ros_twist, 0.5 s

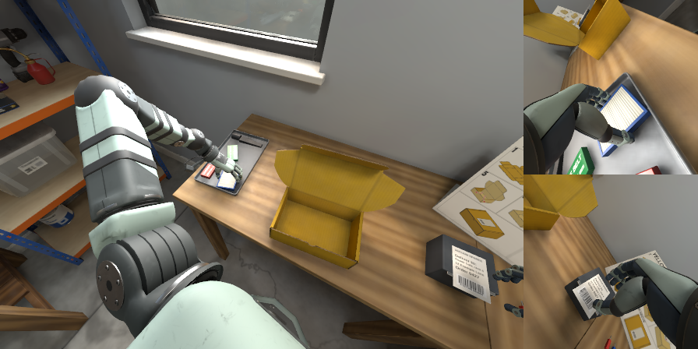R 458 -311 170, 18 9 -98, 88 42 21, 40, tips 12 13 104, 17 66 105, 3 65 105, -11 66 102. L 398 430 17, 2 1 -100, -43 90 0, 66, tips 13 0 105, 18 -79 106, 3 -79 105, -11 -79 102. Base. Head 37 52. Camera 113 46 624, 49 38 -78, 61 -79 0

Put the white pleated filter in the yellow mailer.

right_twist: {linear: {x: 0.000, y: 0.001, z: 0.000}, angular: {x: 0.00, y: 0.00, z: 0.00}}
right_gripper: {position: 0.040}
right_thumb: {thumb_x: 0.000, thumb_y: 0.000, thumb_z: 0.000}
right_index: {index_x: 0.000, index_y: 0.000, index_z: 0.000}
right_middle: {middle_x: 0.000, middle_y: 0.000, middle_z: 0.000}
right_ring: {ring_x: 0.000, ring_y: 0.000, ring_z: 0.000}
left_twist: {linear: {x: 0.001, y: -0.003, z: 0.060}, angular: {x: 0.00, y: 0.00, z: 0.00}}
left_gripper: {position: 0.051}
left_thumb: {thumb_x: 0.000, thumb_y: 0.000, thumb_z: 0.000}
left_index: {index_x: 0.000, index_y: 0.000, index_z: 0.000}
left_middle: {middle_x: 0.000, middle_y: 0.000, middle_z: 0.000}
left_ring: {ring_x: 0.000, ring_y: 0.000, ring_z: 0.000}
cmd_vel: {linear: {x: 0.000, y: 0.000}, angular: {z: 0.000}}
head: {pan: 0.00, tilt: 0.00}
